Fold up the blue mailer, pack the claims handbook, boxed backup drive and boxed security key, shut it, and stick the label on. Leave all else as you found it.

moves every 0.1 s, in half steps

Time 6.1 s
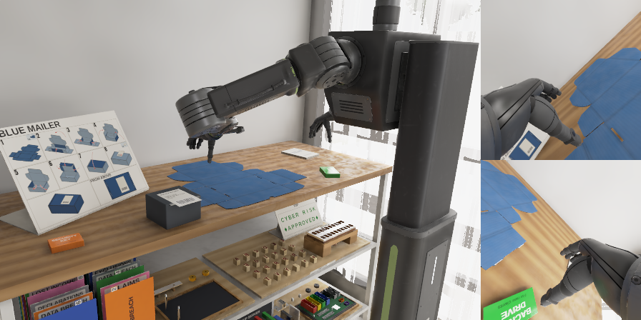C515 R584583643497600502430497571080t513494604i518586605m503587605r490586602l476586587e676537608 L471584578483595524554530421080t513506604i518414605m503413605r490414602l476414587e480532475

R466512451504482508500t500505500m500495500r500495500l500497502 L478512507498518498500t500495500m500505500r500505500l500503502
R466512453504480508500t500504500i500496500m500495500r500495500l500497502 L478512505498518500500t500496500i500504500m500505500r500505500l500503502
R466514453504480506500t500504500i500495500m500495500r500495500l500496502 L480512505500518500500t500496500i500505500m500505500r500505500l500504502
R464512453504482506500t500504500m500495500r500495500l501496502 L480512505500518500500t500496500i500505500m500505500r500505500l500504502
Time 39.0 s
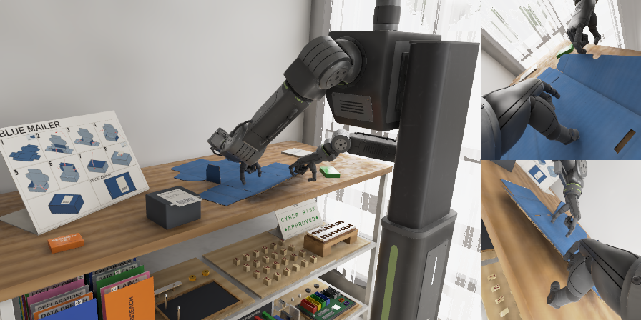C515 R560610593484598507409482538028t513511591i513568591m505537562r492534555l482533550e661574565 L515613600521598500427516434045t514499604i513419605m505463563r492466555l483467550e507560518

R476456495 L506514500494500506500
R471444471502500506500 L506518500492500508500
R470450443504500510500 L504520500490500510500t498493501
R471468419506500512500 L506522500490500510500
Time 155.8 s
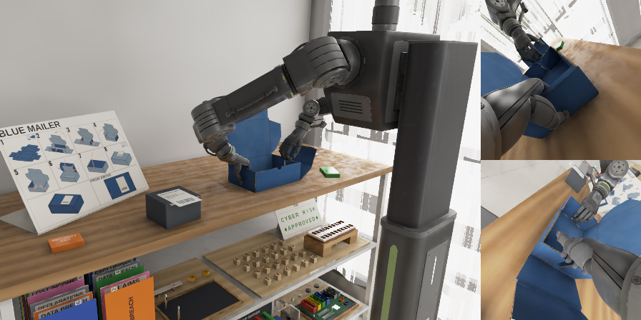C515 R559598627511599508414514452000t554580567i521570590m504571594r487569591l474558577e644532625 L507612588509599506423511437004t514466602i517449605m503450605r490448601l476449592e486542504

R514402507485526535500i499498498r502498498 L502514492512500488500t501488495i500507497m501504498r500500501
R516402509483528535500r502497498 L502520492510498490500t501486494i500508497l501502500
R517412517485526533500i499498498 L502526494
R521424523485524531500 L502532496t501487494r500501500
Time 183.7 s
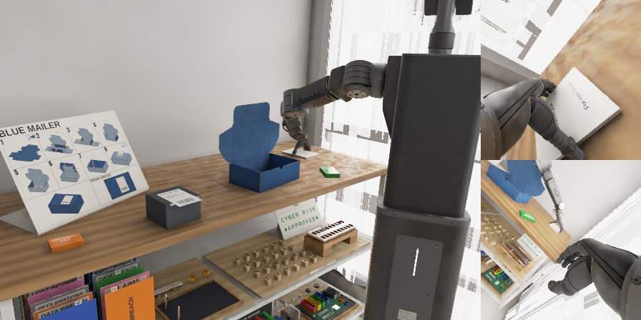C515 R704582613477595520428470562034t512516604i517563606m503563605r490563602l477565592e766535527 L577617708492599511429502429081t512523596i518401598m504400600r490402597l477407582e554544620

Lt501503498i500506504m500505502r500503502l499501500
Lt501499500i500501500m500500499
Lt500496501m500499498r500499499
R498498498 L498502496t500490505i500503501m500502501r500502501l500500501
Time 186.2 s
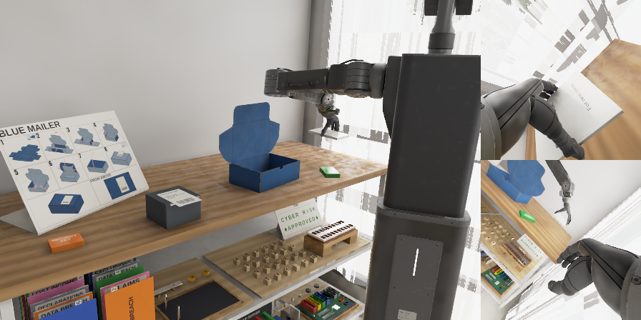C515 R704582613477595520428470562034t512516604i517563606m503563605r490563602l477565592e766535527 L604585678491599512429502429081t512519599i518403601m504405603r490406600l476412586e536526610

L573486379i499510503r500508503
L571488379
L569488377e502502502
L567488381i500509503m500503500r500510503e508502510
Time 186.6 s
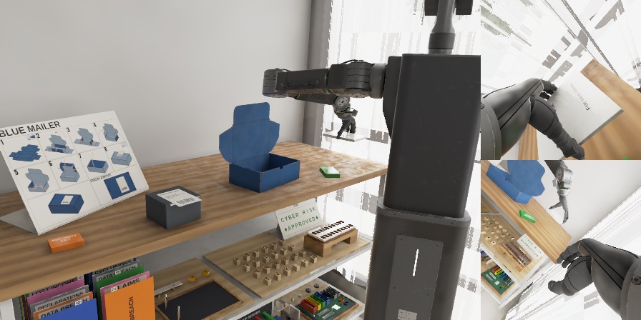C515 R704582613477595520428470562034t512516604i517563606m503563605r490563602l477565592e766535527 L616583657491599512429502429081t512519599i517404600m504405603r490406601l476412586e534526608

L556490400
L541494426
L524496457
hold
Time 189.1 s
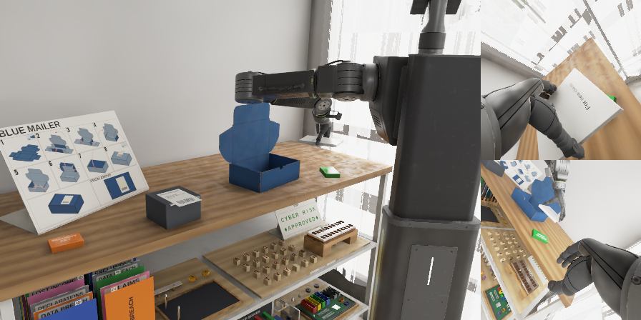C515 R667582621472595512412470537034t512516604i517563606m503563605r490563602l477565592e752536557 L580582626488599508454502411081t513518599i517404600m504404602r490406601l476412586e508527567

B481508581
Lt496490503i500510504r500511503 B480508583
B479508583
B480508583
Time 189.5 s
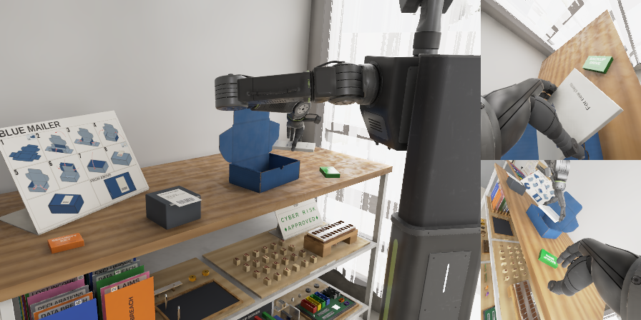C515 R637582618470595505406470515034t512516604i517563606m503563605r490563602l477565592e735536577 L551582603487599505476502403081t512519599i517404600m504405602r490406601l476412586e495527528

B480508582
B481508580
B482507576
B483507571
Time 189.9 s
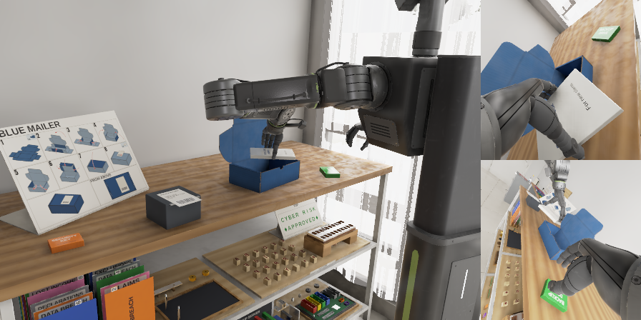C515 R609582609470595498405470493034t512516604i517563606m503563605r490563602l477565592e714536592 L529582574486599502500502400081t512519599i517404601m504405602r490406601l476412586e493527489

B484506565
B486506559
B488505552
B489505544
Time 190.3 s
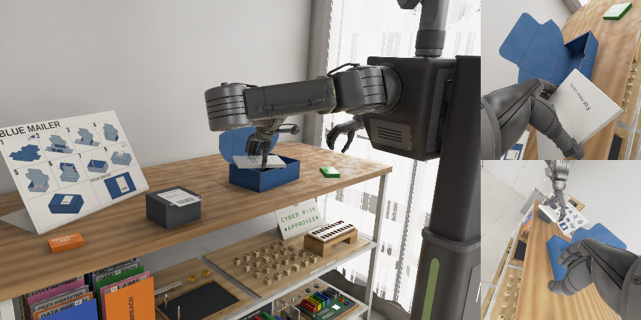C515 R590582598471595493408470476034t512516604i517563606m503563605r490563602l477565592e697536600 L518582549486599499518502402081t512519599i517404601m504405602r490406601l476412586e497527459

B491504535
B494503526
B497501516
hold
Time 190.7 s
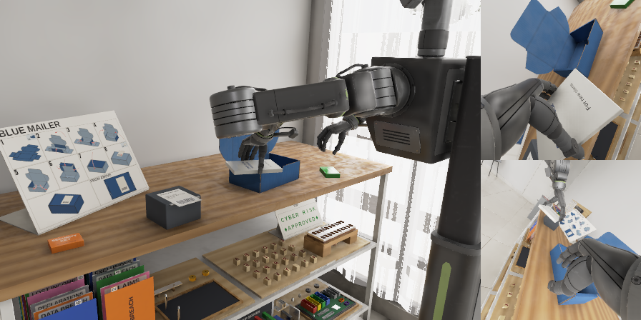C515 R582582592471595490410470469034t512516604i517563606m503563605r490563602l477565592e688536603 L514582537486599498526502403081t512519599i517404601m504405602r490406601l476412586e501527445

L502498502
hold
hold
hold
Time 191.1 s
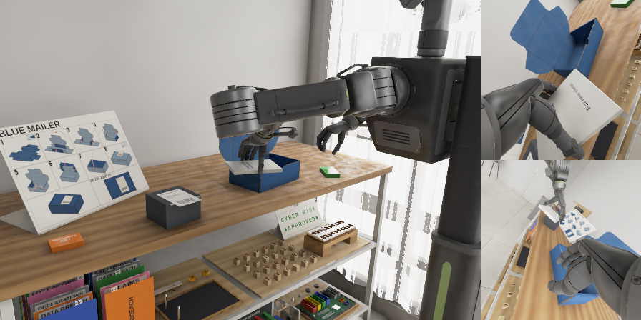C515 R582582592471595490410470469034t512516604i517563606m503563605r490563602l477565592e688536603 L514582538486599498526502403081t512519599i517404601m504405602r490406601l476412586e501527445

hold
hold
L509476536500490500500
L515460573500482500500
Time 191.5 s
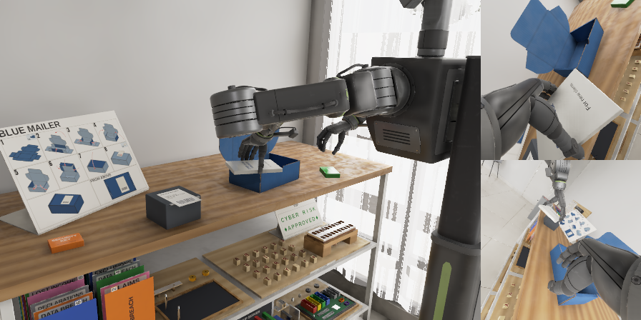C515 R582582592471595490410470469034t512516604i517563606m503563605r490563602l477565592e688536603 L514582539486599498527502404081t512519599i517404601m504405602r490406601l476412586e500527447

L522460609500474500500
L525480627500472500500e484512661
L529498633500472500500e495496670
L529510633502472502500e509474670
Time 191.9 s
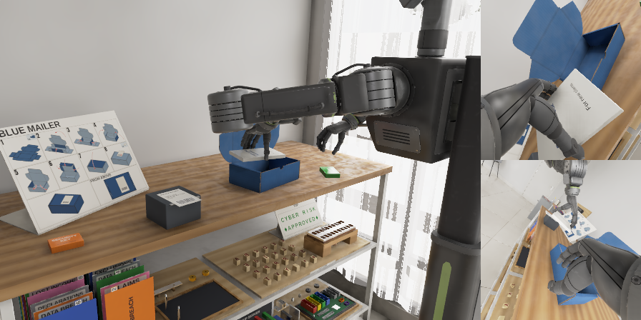C515 R582582592471595490410470469034t512516604i517563606m503563605r490563602l477565592e688536603 L518577559488599495542501409081t512519599i517404601m504405602r490406601l476412586e497530473

L529518631502472502500e525460669
L527522631502472502500e542452666
L525528631502472502500e558454660
L523532631502472502500e572456651
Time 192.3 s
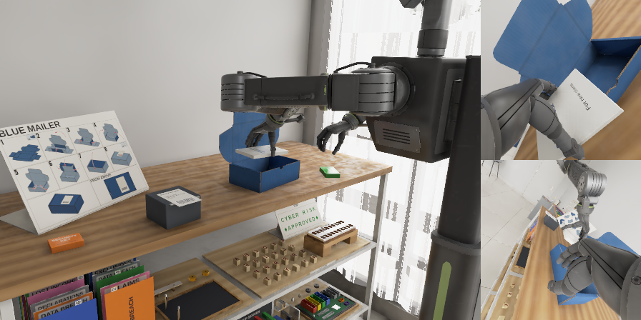C515 R582582592471595490410470469034t512516604i517563606m503563605r490563602l477565592e688535603 L523582582488599492557500418081t512519599i517404601m504405602r490406601l476412586e504522501

L523536629502472502500e587480641
L521538623502474502500e595504626
L518538599504478502500
L513536571504482500500
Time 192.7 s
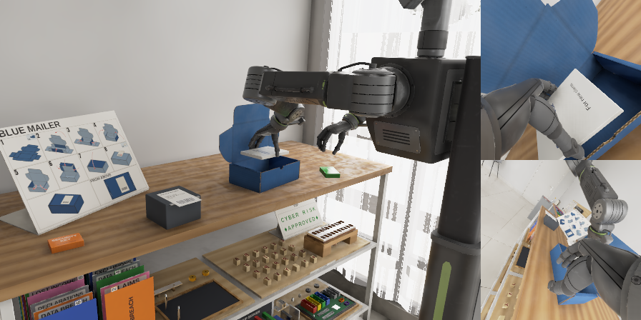C515 R582582593471595490410469469034t512516604i517563606m503563605r490563602l477565592e688535603 L527589604489599490569500428081t512519599i517404601m504405602r490406601l476412586e519521524

L509526538
hold
hold
hold
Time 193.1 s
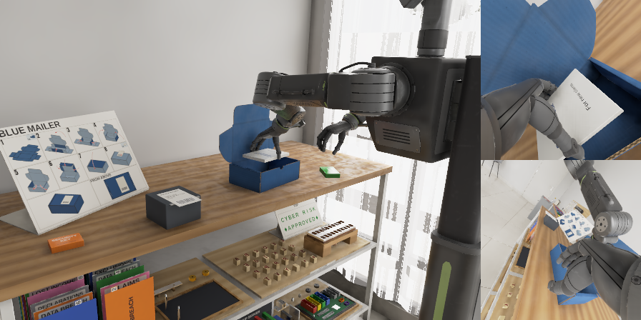C515 R582582592471595490410469469034t512516604i517563606m503563605r490563602l477565592e688535603 L528592609490599491572501431081t512519599i517404601m504405602r490406601l476412586e524525528

hold
hold
hold
L496498496
hold
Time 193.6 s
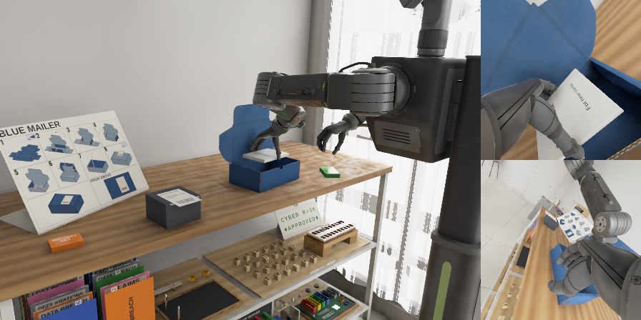C515 R582582592471595490410469469034t512516604i517563606m503563605r490563602l477565592e688535603 L528592609490599491572501431081t512519599i517404601m504405602r490406601l476412586e524525528

hold
hold
hold
L500526496
L500556496500500502500
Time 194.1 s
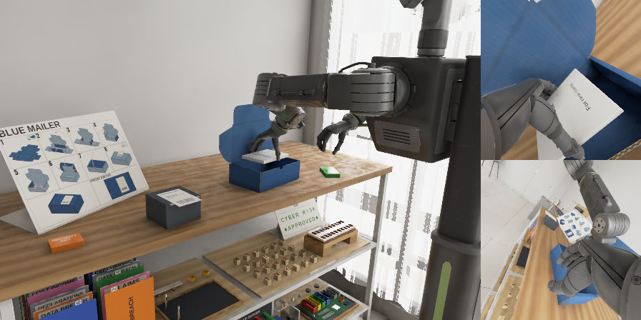C515 R582582592471595490410469469034t512516604i517563606m503563605r490563602l477565592e688535603 L528595609489599491572501431081t512519599i517404601m504405602r490406601l476412586e524525528

L500578496
L500582496
L500580496e526548509
L502574496e528544509
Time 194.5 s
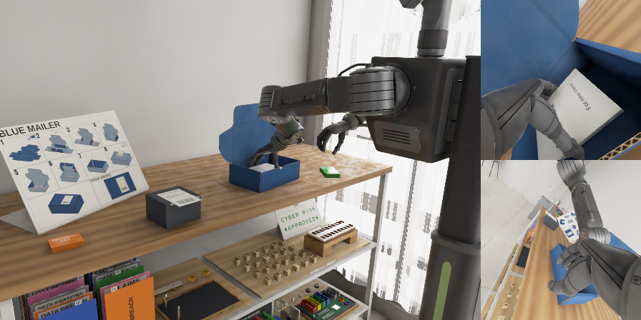C515 R582582592471595490410469469034t512516604i517563606m503563605r490563602l477565592e688535603 L528609609489599491572502431081t512519599i517404601m504405602r490406601l476412586e528534529

L502556496e524534509
L500538496t498490503m499503500r501510503
L500518496
hold
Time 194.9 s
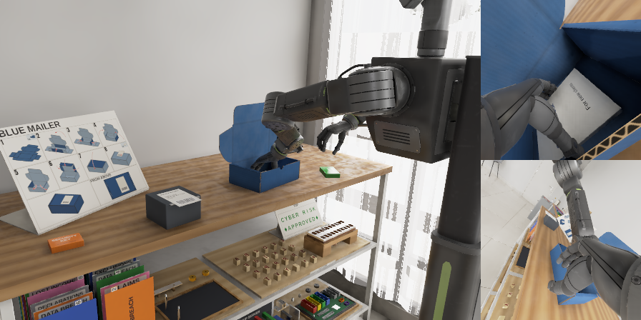C515 R582582592471595490410469469034t512516604i517563606m503563605r490563602l477565592e688536603 L528616609489599491572502431081t512519599i517404601m503405602r490406601l476412586e531539530

hold
hold
L500500498500498500500
R502494506500502498500t500497500i500503500m500503500r500503500l500503500 Lt497495502i500505502m500501501r500505502
R507484524502506494500 L500502498t501500500i500500501m500500501r500500501
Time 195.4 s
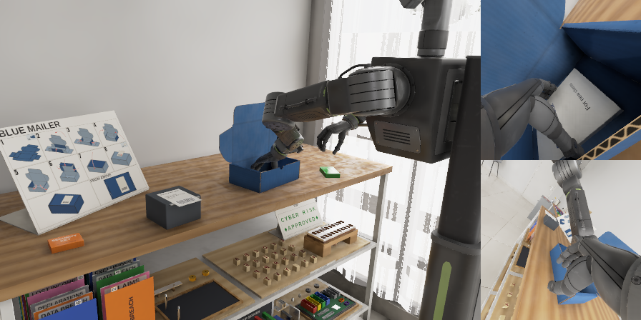C515 R583582593472595490410470469037t512515604i517564606m503564605r490565602l477567592e688535603 L528616609489599491573502431081t512519599i517403600m503404602r490405601l476412586e531539530

R512482545502508490500t500495500i500505500m500505500r500505500l500504500 L500492498t500501499i500499499m500499499r500499499l500499499
R516492559502510488500t500496500i500504500m500504500r500504500l500504500 L500472498t500501499i500499499m500498498r500499499l500498499
R517508565502510488500t500496500i500504500m500504500r500504500 L500446498t500499500i500502500m500501499r500501500l500499500
R517518565502510488500t500495500i500504500m500504500r500504500l501502500 L500422498t500499500i500499500m500500499r500500499l500499500
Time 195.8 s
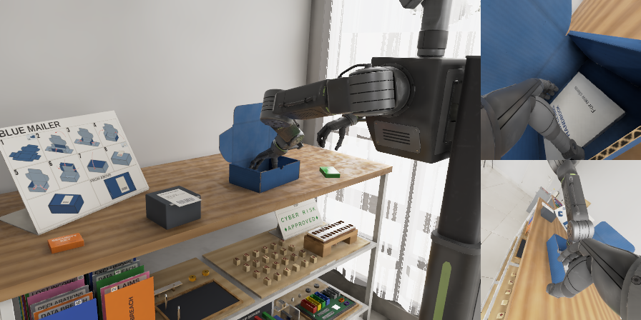C515 R586581604478597493406476474046t512510604i517569606m503569605r490569602l477571592e689534603 L528610609489599491573502432081t512520598i517403600m503404601r490405600l476411585e530537530

R518524563504510488500i500504500m500504500r500504500l500504500 L500406496t501495503i500506503m500504503r500503501l501499499e474444495
R518526561504510488500t500495500i500505500m500505500r500505500l500504500 L500398496t500495503m500503503e476436493
R518530561504510488500t500496500l500504499 L500408496i500507504r500504502l501500500
R516534559504512488500t500494500i500505500m500505500r500505500l500504499 L500432498t500495502m500504502r500502501
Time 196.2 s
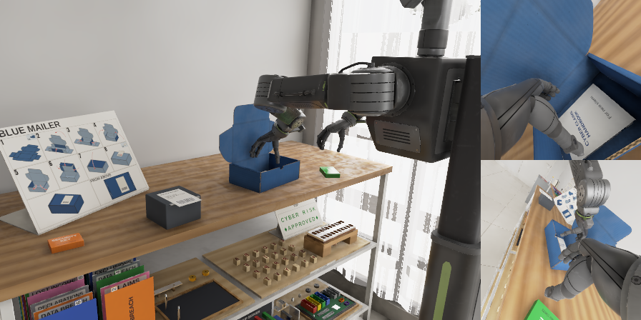C515 R589586615484599495404483479057t512505604i518574606m503574605r490574602l477575592e688534603 L528594609489599491573502432081t512515601i517408603m503407603r490408601l477412586e525527528

R516538559504512488500i500504499m500504500r500504500l500504499 L498462498t500495501i500501500m500501500l499499500
R516538557505512486500t501494500i500506499m500506500r500506500l500506498 L500482498t500490503i500504501m500503501
R516540555505510486500l500505498 Lt500499500i500501500m501500500
R514544553502510488500t500495500i500506500m500505500r500505500l500505498 Lt500496501i500503501m500502500
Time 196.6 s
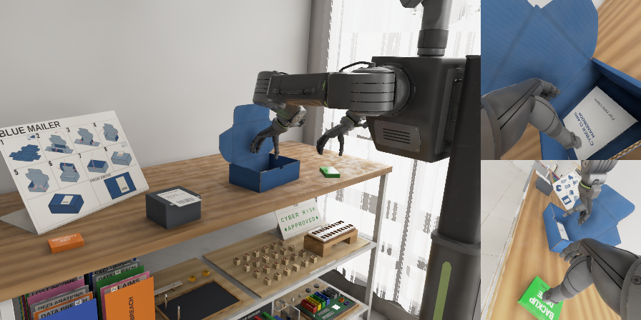C515 R592594625492600498401491485069t513499604i518580605m503580605r490581602l477581589e686535604 L528591609489599491573502432081t512509603i517411604m503409604r490409602l476411585e524524528

R514548549502510488500t500496500 Lt500491502i500506502m500503501
R512552545504510488500t500495500i500505500m500505500r500505500l500504498 Lt500487503i500507503m500504501
R509550532504510488500r500504500 Lt500504500i500497500m500499501
R505542520504508492500t500497499i500503500m500504500r500504500 Lt500509498m500498500
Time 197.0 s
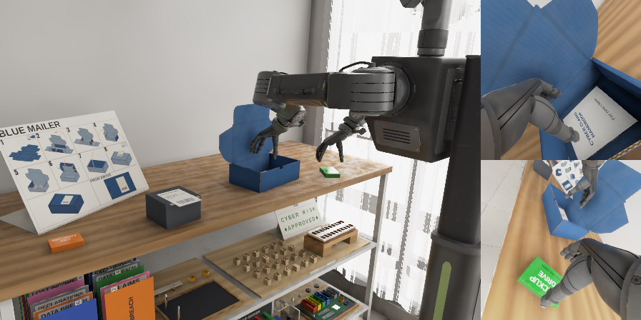C515 R594603633498600499400498491080t513493604i518586605m503585605r489586602l477585587e682538605 L528591609489599491573502432079t512504605i517414605m503411605r490409602l476411585e524524528

R502528508502506494500l500501499 Lt500511498
hold
R500504498t500499500
hold
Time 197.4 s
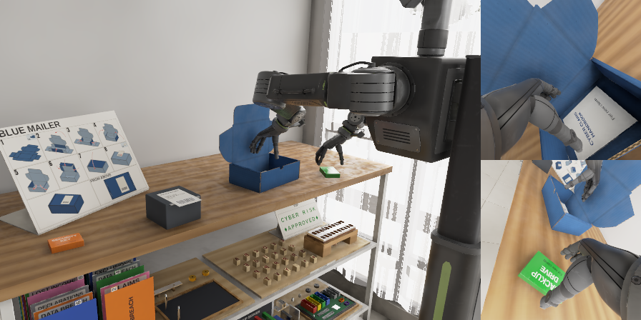C515 R595605634500600500400500493081t512491604i518587605m503587605r489587602l477583588e681540605 L528591609489599491573502432081t512511603i517412605m503410605r490409602l476411585e524524528

hold
hold
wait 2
R498496496
hold
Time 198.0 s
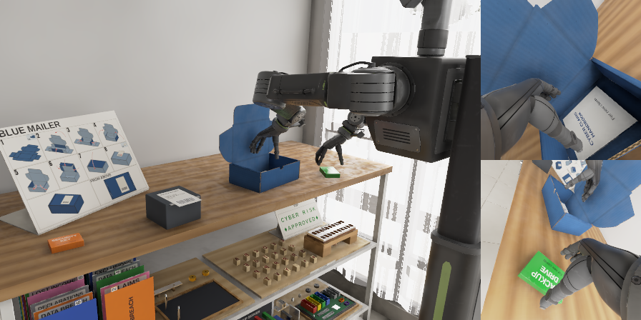C515 R595605634500600500400500493081t513492604i518587605m503587605r489587602l477583588e681540605 L528591609489599491573502432081t512511603i517412605m503410605r490409602l476411585e524524528

hold
hold
R498516498
R498536498502498500500
R498548498e482518501
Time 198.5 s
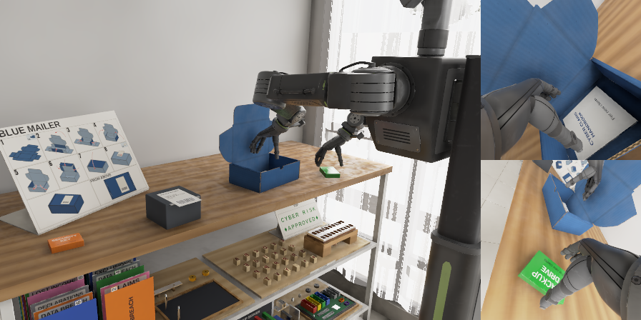C515 R594608634500600500400500493081t513492604i518587605m503587605r489587602l477583588e680541605 L528591609489599491573502432081t512511603i517412605m503410605r490409602l476411585e524524528

R500546498
R500530498
hold
hold
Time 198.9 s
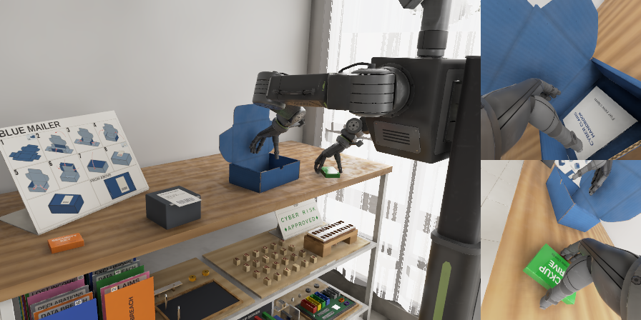C515 R594614634500600500400500492081t513492604i518587605m503587605r489587602l477583588e678543605 L528591609489599491573502432081t512511603i517412605m503410605r490409602l476411585e524524528

R500498496
hold
Rt500503501i500498501m500497500r500497500l500497502
Rt500509500i500492500m500492500r500491500l500492503
Rt500512500i500489500m500488500r500488500l500489503
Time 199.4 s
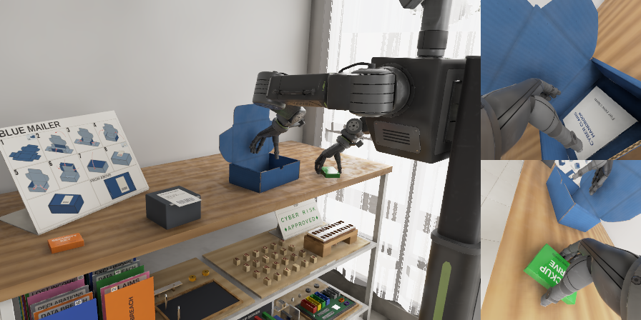C515 R594614634500600500400500492072t513497605i518581606m503582605r489582602l477578590e678543605 L528591609489599491573502432081t512511603i517412605m503410605r490409602l476411585e524524528

Rt500511500i500489500m500488500r500488500l500491502
Rt500510500i500490500m500488500r500488500l500493501
Rt500502500i500499500m500499500r500495500l500499500
Rt500506500i500498500m500501500r500499500
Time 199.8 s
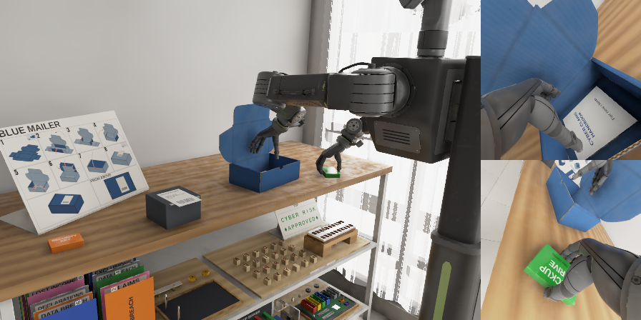C515 R594614634500600500400500492056t513504605i518573606m503573605r489571602l477571592e678543605 L528591609489599491573502432081t512511603i517412605m503410605r490409602l476411585e524524528

Rt500514500i500496500m500501500r500499500
Rt500517499i500493500m500497500r500498500
hold
Rt500516498i500490499m500494499l500498500
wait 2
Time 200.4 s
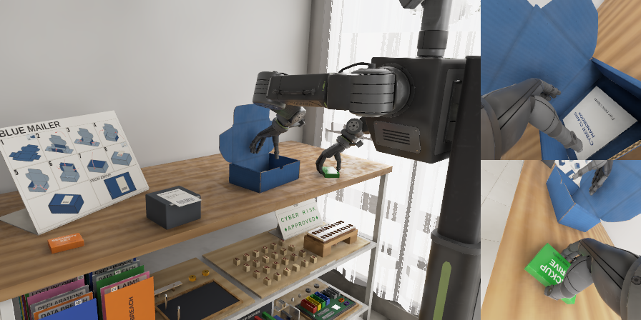C515 R594614634500600500400500492053t513506605i518572605m503572605r489572602l477570591e678543605 L528591609489599491573502432081t512511603i517412605m503410605r490409602l476411585e524524528

Rt500517499i500491500r500497500l500498500
R500494498
R500480498
R500462498
R500440496t500517498r501497500l500501500
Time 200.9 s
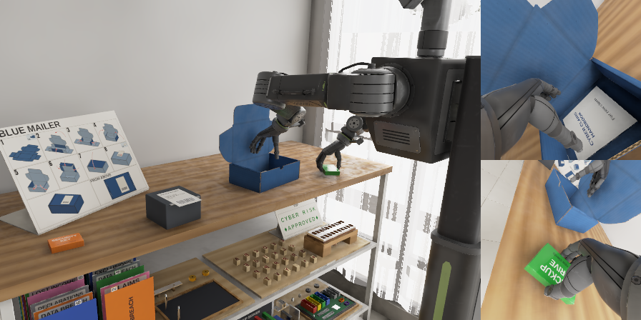C515 R594611634500600500400500492053t513507605i518573605m503572605r489572602l477569591e679542605 L528591609489599491573502432081t512511603i517412605m503410605r490409602l476411585e524524528

R496420496 L498492494502500500500
R486406493500510500500 L495470486506502500500
R468402487500520500500t499517498l500499500 L489442474510504502500
R439412476500534500500e496480506 L476418449514506505500e446438448
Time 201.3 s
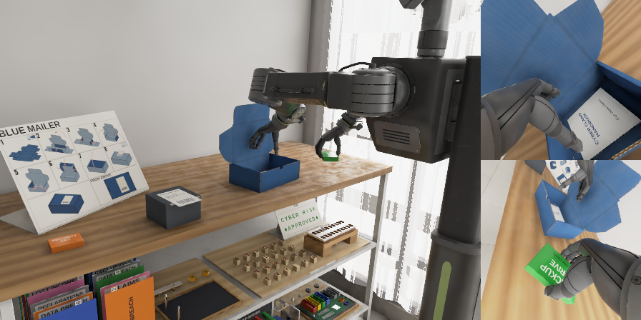C515 R591595633500600501400500499053t513507605i518573605m503573605r490572602l477570591e681537606 L527585607488599495572505431081t512511603i517412605m503410605r490409602l476411585e521522526

R411428467500542500500e451482520 L465410427516508505500e431428425
R389446460500546502500 L452422404516508505500e426436401
R380458457500548502500 L446448388516508505500e425458381
R378470455500550502500 L443486382516508505500
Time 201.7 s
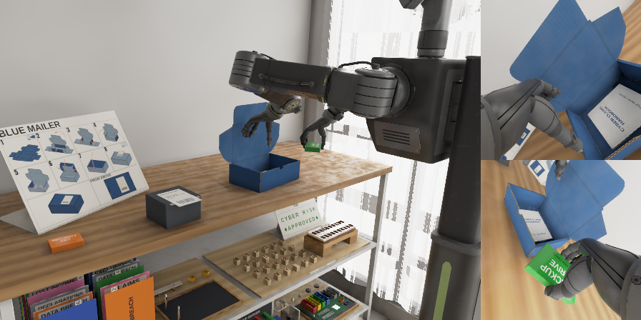C515 R573587627500600500404500527053t513507605i518572605m503573605r490572602l477569591e671535609 L519573591484599506568515428081t512511603i517412605m503410605r490409602l476411585e508511510

R378476455500550500500 L443520380516508505500
R376484455500550502500 L446552388516508505500
R376490453500548502500 L452578396516508505500e464552389
R378504453502548502500 L460598408518508505500
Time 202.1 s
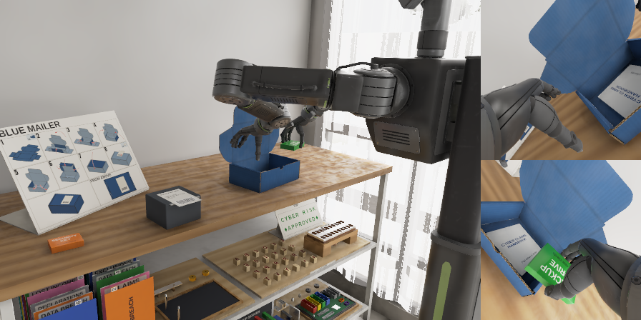C515 R551584620500600499416500553053t513507605i518572605m503573605r490572602l477569591e650538610 L509582573482597517564525427081t512511603i517412605m503410605r490409602l476411585e499516488

R388514458502546500500 L465602423516508505500
R421516469502534500500 L478576447512506504500e494544448
R459512482 L489540472506504502500
L500512490
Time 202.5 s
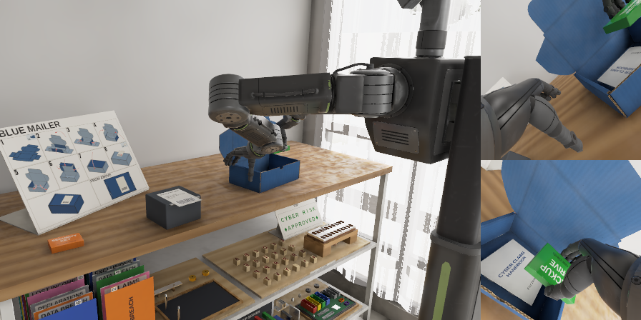C515 R538586615500600500427500568053t513507605i518572605m503573605r490572602l477570591e632541606 L504595565481595524561531427081t512511603i517412605m503410605r490409602l476411585e497524477

R502504500500502502500
hold
R502500498
hold
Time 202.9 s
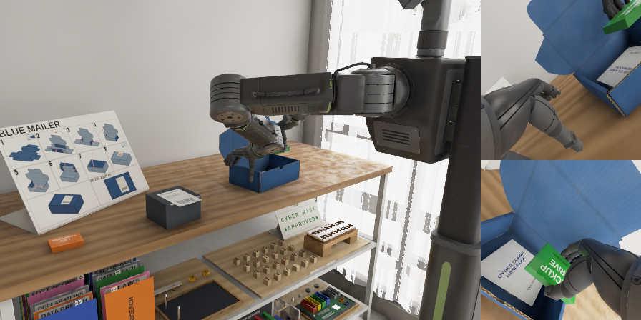C515 R538587615499600500427500568053t513507605i518572605m503573605r490572602l477570591e631541605 L505595565481595524561531427081t512511603i517412605m503410605r490409602l476411585e497524477

hold
hold
L504498500
R506500500 L506498500
hold
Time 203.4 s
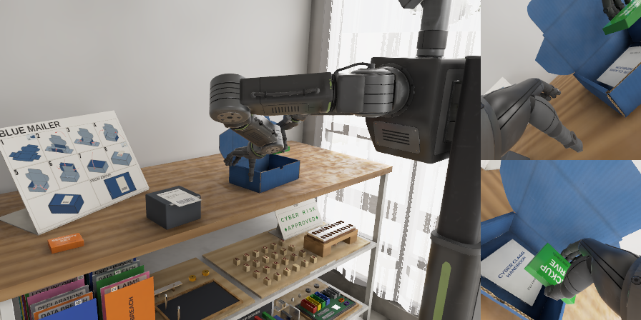C515 R538587615499600500427500568053t513507605i518572605m503573605r490572602l477570591e632541605 L505595565481595524561531427081t512511603i517412605m503410605r490409602l476411585e497524477

L504498500
hold
hold
R502526498
R502556498e492522490
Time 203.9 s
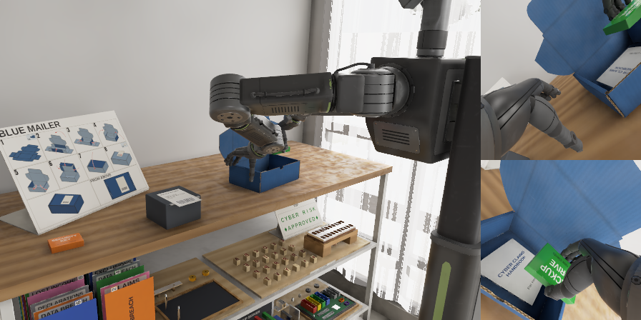C515 R538588616499600500427500568053t513507605i518572605m503573605r490572602l477570591e632542605 L505595565481595524561531427081t512511603i517412605m503410605r490409602l476411585e497524477

R502578498500500498500e491528486
R502582498e489532484
R502580498e491534482
R502572498500502500500e491534482
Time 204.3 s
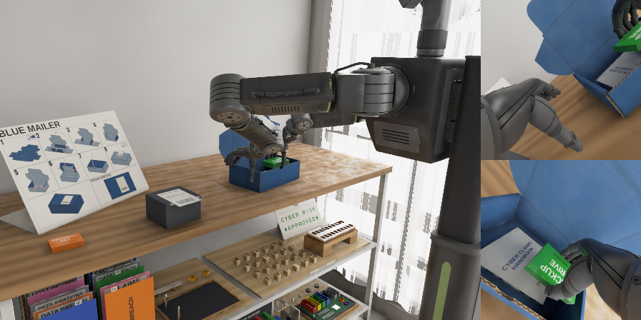C515 R538602615501600500427501568053t513507605i518572605m503573605r490572602l477570591e631547603 L505595565481595524561531427081t512511603i517412605m503410605r490409602l476411585e497524477

R502556498e491528484
R504540498e494518490
hold
hold
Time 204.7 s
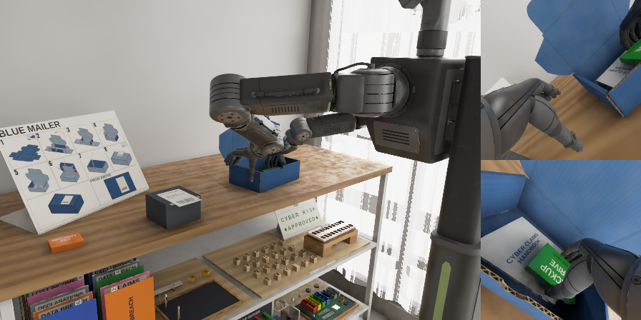C515 R538610615501600500428501569053t513507605i518572605m503573605r490572602l477570591e630551601 L505595565481595524561531427081t512511603i517412605m503410605r490409602l476411585e497524477

R502500498
hold
hold
hold
R502498500t500513499i500493500m501497500r500498500 L488458488
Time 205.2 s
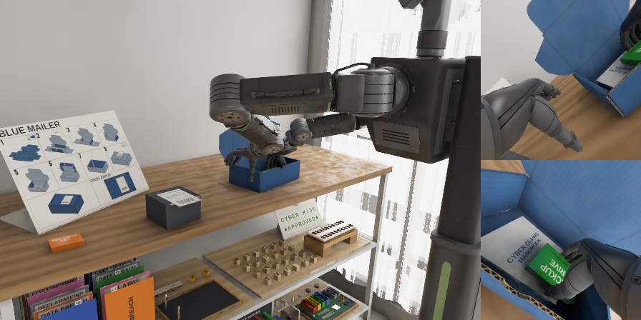C515 R538611615501600500428501569053t513507605i518572605m503573605r490572602l477570591e630551601 L505594565481595524561531427081t512511603i517412605m503410605r490409602l476411585e497524477

R500496500500500502500t500504500i500498500m500499500r500499500 L475422475
R502480500t500499500i500501500m500501500r500501500l500501500 L461418464
R502458498t500499500i500501500l500502500 L459446462
R502432498t500499500i500502500m500502500r500502500l500503500 L471476473500500502500e499484464
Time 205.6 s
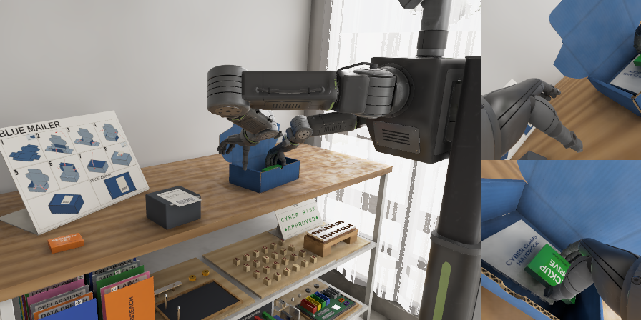C515 R538607615500600500428500569057t513504605i518574605m503574605r490573602l477571591e630550601 L499583560481595524561531427081t512511603i517412605m503410605r490409602l476411585e496519467

R502414500t500498500i500503500m500503500r500503500l500503500
R502402500t500494500i500506500m500506500r500506500l500506500
R506398500r500506500l500507498
R526400501504498504500l500505499
